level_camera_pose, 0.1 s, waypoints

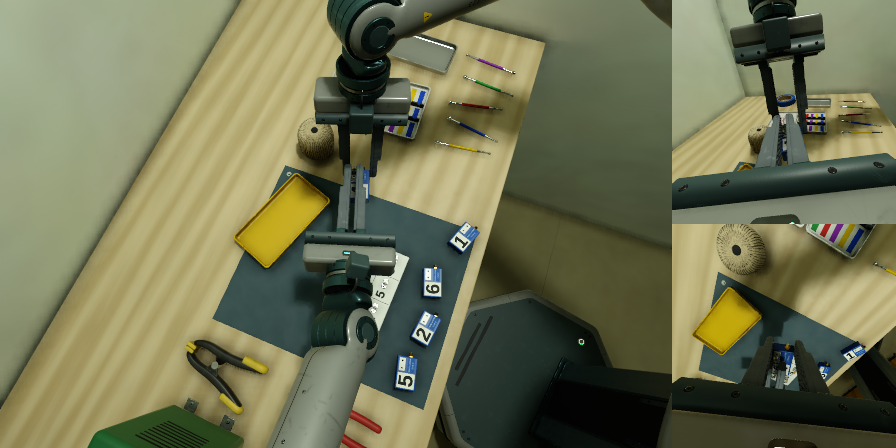R 12 585 283, -2 97 -24, 100 0 -5, 34. L 1 558 258, 6 19 98, 100 0 -6, 8. Camera 732, -5 95 30, 100 5 0
R503646321498597476600500495034 L500640315506519598600500494008

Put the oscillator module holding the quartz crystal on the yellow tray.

R503646321498597475600500495000 L500640315506519598600500494000
